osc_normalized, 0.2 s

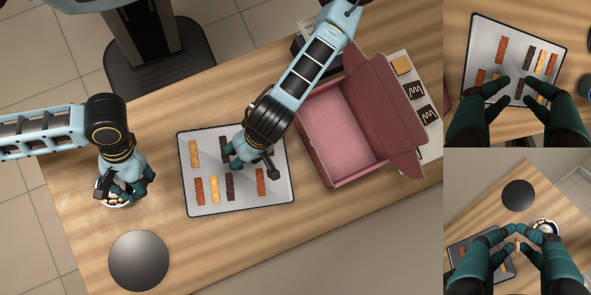R 479 -138 189, 45 -15 -88, -57 -80 -15, 0, tips 19 -8 130, 19 5 130, -19 11 132, -19 -11 131. L 493 110 104, 12 -21 -97, 4 -98 21, 21, tips 19 19 131, 19 -18 131, -19 -19 131, -19 18 131. Base. Camera 572 14 1060, -12 6 -99, 36 93 1

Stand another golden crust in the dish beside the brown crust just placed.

[0.010, -0.109, -0.034, -0.095, 0.086, 0.024, 1.00, 0.000, 0.000, 0.000, 0.000, 0.000, 0.000, 0.000, 0.000, 0.000, 0.000, 0.000, 0.000, -0.023, 0.113, -0.057, 0.151, -0.224, -0.242, 0.58, 0.000, 0.000, 0.000, 0.000, 0.000, 0.000, 0.000, 0.000, 0.000, 0.000, 0.000, 0.000, 0.000, 0.000, 0.000]
